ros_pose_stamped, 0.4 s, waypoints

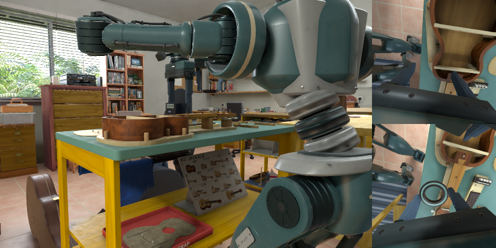R 347 110 1016, 0 1 -100, 71 71 0, 69. L 295 251 971, 0 -1 -100, 97 23 0, 88. Base. Camera -491 562 962, 92 -39 -8, -39 -92 0
right_pose: {position: {x: 0.3473, y: 0.1101, z: 1.0164}, orientation: {x: -0.383, y: -0.924, z: -0.004, w: 0.003}}
right_gripper: {position: 0.0692}
left_pose: {position: {x: 0.2948, y: 0.2506, z: 0.9713}, orientation: {x: 0.620, y: 0.785, z: -0.002, w: 0.004}}
left_gripper: {position: 0.0880}
base: {forward: 0.0000, left: 0.0000, turn_left: 0.000}

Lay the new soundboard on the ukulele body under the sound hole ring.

right_pose: {position: {x: 0.3474, y: 0.1102, z: 1.0165}, orientation: {x: -0.383, y: -0.924, z: -0.004, w: 0.003}}
right_gripper: {position: 0.0666}
left_pose: {position: {x: 0.3948, y: 0.3458, z: 0.9676}, orientation: {x: 0.620, y: 0.785, z: -0.001, w: 0.002}}
base: {forward: 0.0001, left: 0.0001, turn_left: 0.000}
